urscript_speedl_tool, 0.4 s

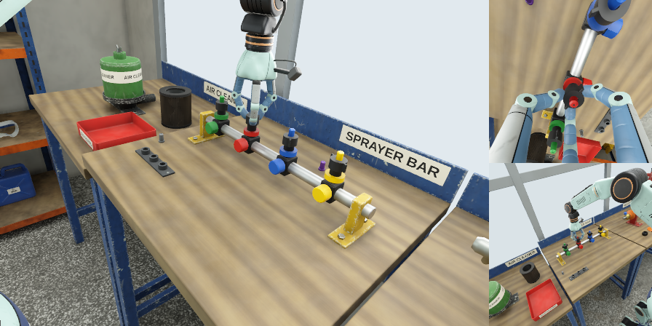R 39 263 685, 0 100 0, -87 0 -50, 25, tips 0 -18 146, 24 12 146, -14 8 145. Base. Camera 395, 4 50 87, 100 -8 0

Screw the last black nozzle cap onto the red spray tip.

speedl(in_tool([-0.001, 0.000, 0.003, -0.01, -0.01, 1.97]), a=5)
rq_move(238)
set_thumb([0.000, 0.014, -0.008])
set_index([-0.015, -0.006, -0.010])
set_middle([0.012, -0.007, -0.010])
set_base([0.000, 0.000, 0.000])
